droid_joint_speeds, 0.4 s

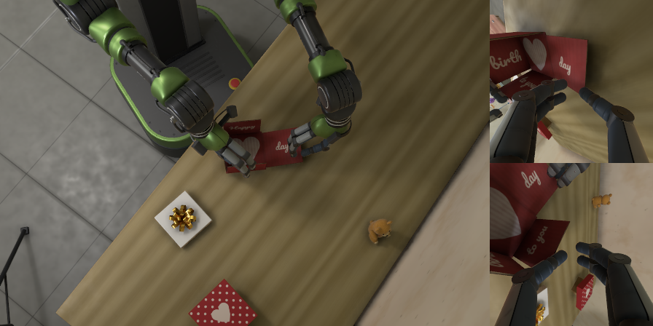R joints -10 0 104 2 -92 -11, 578 -107 119, 74 28 -61, 57 22 79, 13, tips 0 -15 145, 12 15 146, -12 15 147. L joints -11 20 71 -1 -74 -105, 601 42 48, -6 -60 -80, 49 68 -55, 18, tips 0 21 146, 12 -15 146, -12 -15 146. Torso joints 698. Base. Camera 820 -271 1281, -21 14 -97, 54 84 1

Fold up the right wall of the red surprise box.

[0.00, 0.00, 0.00, 0.00, 0.00, 0.00, 0.82, 0.000, -0.003, -0.001, 0.000, 0.000, 0.000, 0.000, 0.000, 0.000, -0.20, -0.06, 0.41, -0.07, -0.36, 0.18, 0.92, 0.000, -0.009, -0.002, 0.000, 0.000, 0.000, 0.000, 0.000, 0.000, 0.000, 0.000, 0.000, 0.000]
